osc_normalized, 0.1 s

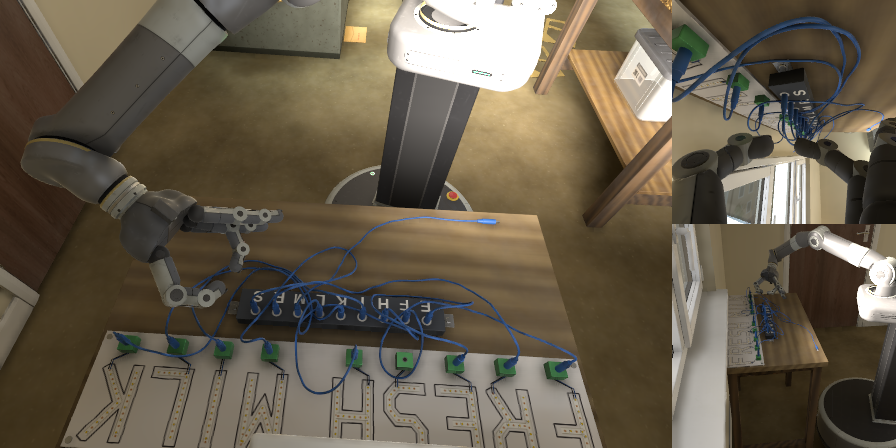R 689 -186 105, 9 80 -60, -99 10 -2, 23, tips 0 -24 158, 30 120 161, 0 22 160, -30 120 161. Base. Camera 892 53 645, -54 -19 -82, -35 94 2

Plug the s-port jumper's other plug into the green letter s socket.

[-0.071, 0.070, 0.049, -0.012, 0.006, 0.014, 0.70, 0.000, 0.000, 0.000, 0.000, 0.000, 0.000, 0.000, 0.000, 0.000, 0.000, 0.000, 0.000, 0.000, 0.000, 0.000]
